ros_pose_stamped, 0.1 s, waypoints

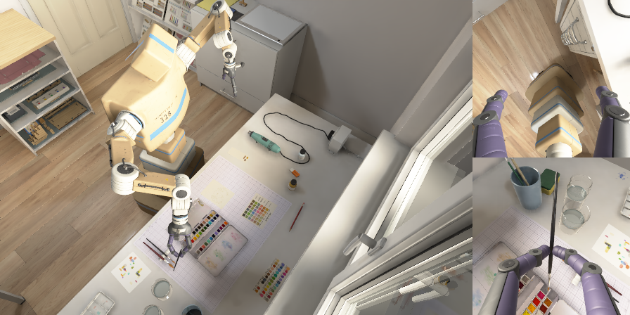R 452 -593 148, 20 -61 -76, -94 -34 2, 2, tips 0 -9 146, 0 9 146. L 264 344 176, 0 0 -100, 77 -64 0, 126, tips 0 75 146, 0 -74 147. Base. Camera 775 -842 1406, -19 51 -84, 92 39 2
right_pose: {position: {x: 0.4523, y: -0.5927, z: 0.1481}, orientation: {x: 0.769, y: -0.539, z: 0.275, w: 0.205}}
right_gripper: {position: 0.0016}
right_thumb: {thumb_x: 0.0000, thumb_y: -0.0094, thumb_z: 0.1461}
right_index: {index_x: 0.0000, index_y: 0.0089, index_z: 0.1461}
left_pose: {position: {x: 0.2638, y: 0.3442, z: 0.1758}, orientation: {x: 0.906, y: 0.422, z: -0.001, w: 0.000}}
left_gripper: {position: 0.1261}
left_thumb: {thumb_x: 0.0000, thumb_y: 0.0746, thumb_z: 0.1460}
left_index: {index_x: 0.0000, index_y: -0.0741, index_z: 0.1465}
base: {forward: 0.0000, left: 0.0000, turn_left: 0.000}

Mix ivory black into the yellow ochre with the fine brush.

right_pose: {position: {x: 0.4595, y: -0.5224, z: 0.1244}, orientation: {x: 0.789, y: -0.521, z: 0.268, w: 0.186}}
right_gripper: {position: 0.0007}
right_thumb: {thumb_x: 0.0000, thumb_y: -0.0032, thumb_z: 0.1427}
right_index: {index_x: 0.0000, index_y: -0.0018, index_z: 0.1413}
left_pose: {position: {x: 0.2638, y: 0.3439, z: 0.1760}, orientation: {x: 0.906, y: 0.422, z: 0.000, w: 0.000}}
base: {forward: 0.0001, left: 0.0000, turn_left: 0.000}
